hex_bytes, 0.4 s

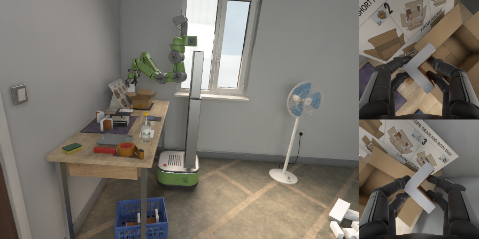R -475 340 2349, -47 88 6, -50 -33 80, 32, tips 19 -24 146, 18 24 146, -18 24 146, -18 -24 146. L -472 400 2130, -29 91 29, 73 1 69, 30, tips 18 24 146, 18 -23 146, -18 -23 146, -18 24 146. Base. Camera 657, 2 33 95, 100 -6 0

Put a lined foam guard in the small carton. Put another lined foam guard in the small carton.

80080E811800800800DCE80080080080080080080080080080080080080D7FD810800800800E0A8008008008008008008008008008008008004D1453805
